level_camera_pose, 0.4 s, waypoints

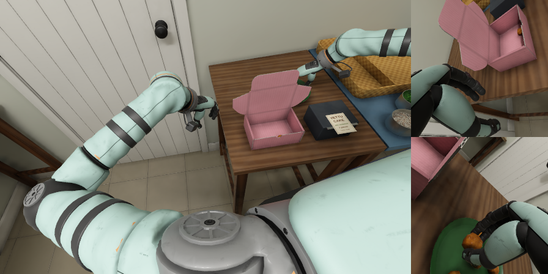R 310 539 616, -1 100 7, -98 -2 21, 19, tips 13 24 105, 18 55 105, 3 55 105. L -41 461 407, -6 100 6, -74 0 -67, 40, tips 12 -13 104, 18 -65 105, 4 -66 105. Base. Camera 614, -8 80 60, 100 9 0
R577635404499600507402498521019t500500500i500500500m500500500 L490615352494600506426500433040t500500500i500500500m500500500 B500500500

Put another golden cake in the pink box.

R585612383490599507401490508004t499503499i500497499m500499500
